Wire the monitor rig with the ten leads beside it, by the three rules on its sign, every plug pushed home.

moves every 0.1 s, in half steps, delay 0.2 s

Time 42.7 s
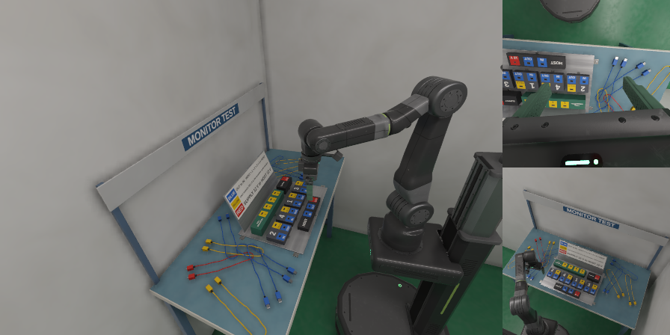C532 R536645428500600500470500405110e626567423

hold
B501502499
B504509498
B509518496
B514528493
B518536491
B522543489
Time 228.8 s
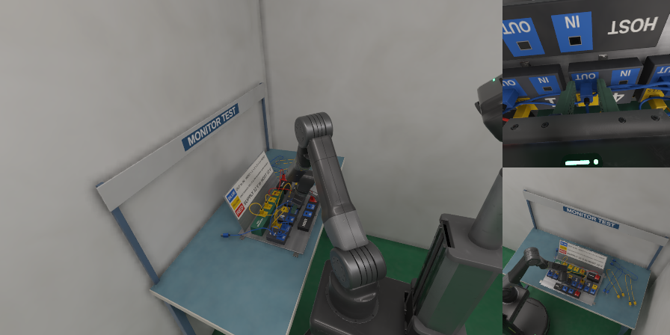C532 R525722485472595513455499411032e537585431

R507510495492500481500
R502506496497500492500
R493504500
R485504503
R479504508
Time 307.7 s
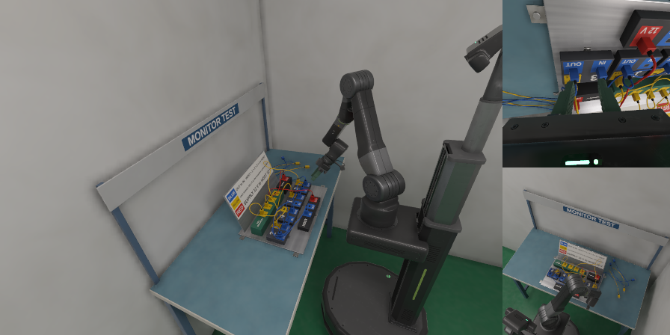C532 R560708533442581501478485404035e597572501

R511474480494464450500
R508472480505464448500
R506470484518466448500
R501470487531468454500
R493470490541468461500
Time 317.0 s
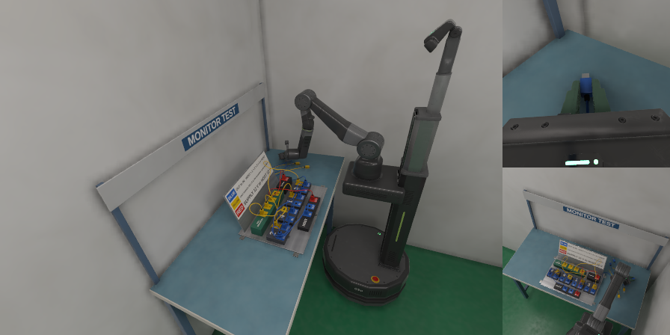C532 R527723638481550584598500522017e561608585

R503402414488512528500
R501420398486516535500
R500436387484518539500
R500452377480520541500
R501460374479520542500
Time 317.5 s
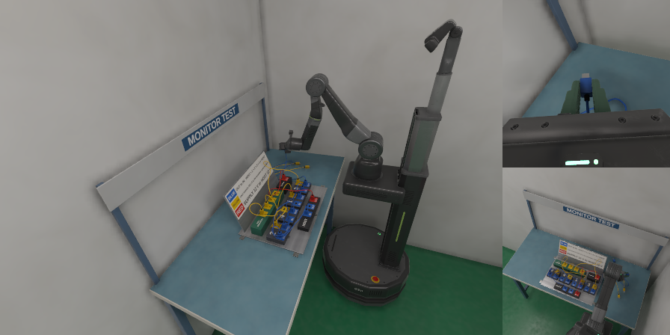C532 R527698617477553582596524511017e572584565

R501470371479520542500
R500478370478520541500
R500486367476522539500
R500492367474522539500
R500496367472522540500
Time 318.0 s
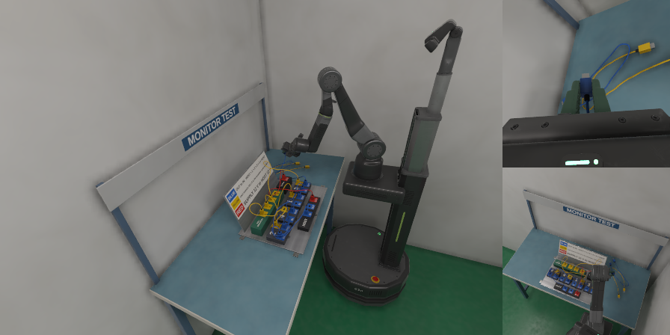C532 R527690583470559575580558486017e580573540

R500500367471524538500
R498504366468526538500
R498508366467526536500
R498512366464526536500
R496514365461528535500
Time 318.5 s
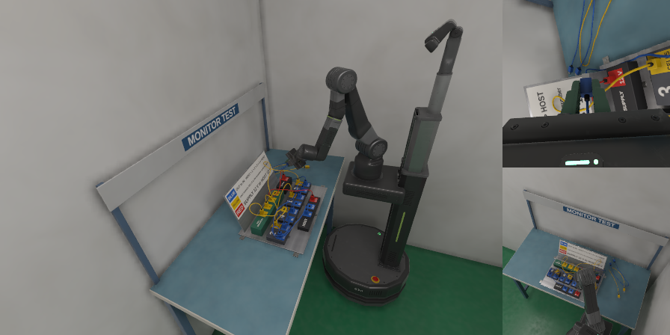C532 R527689547464566566549574453017e587570519

R495516366458530535500
R496518367457532533500
R496520375455534533500
R495520383452536529500
R493522391450536526500
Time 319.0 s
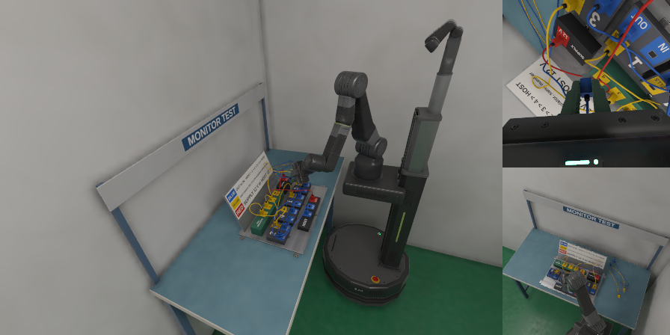C532 R526694511458574552508560420017e592572503

R492524400450538523500
R492526410450540519500
R492530417452538515500
R487544423461530511500
R484558433470522507500
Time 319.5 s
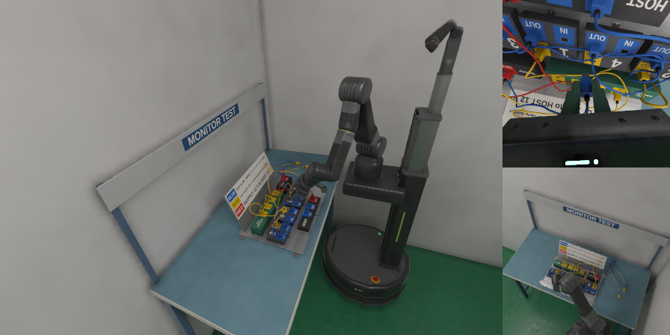C532 R524700483456584532467518407017e593575493

R487562458
R493554483
R496534498498500501500
R500516503
hold
